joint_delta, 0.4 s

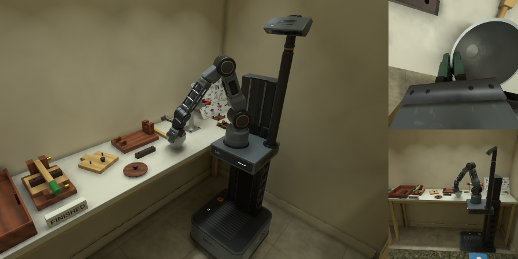R joints 37 14 132 -42 21 68, 341 -266 89, 9 -37 -92, -92 -39 7, 8. Torso joints 512. Base. Camera 1130 623 745, -66 -60 -44, -68 74 2

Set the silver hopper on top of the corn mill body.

R505462494574532422492 B500500500
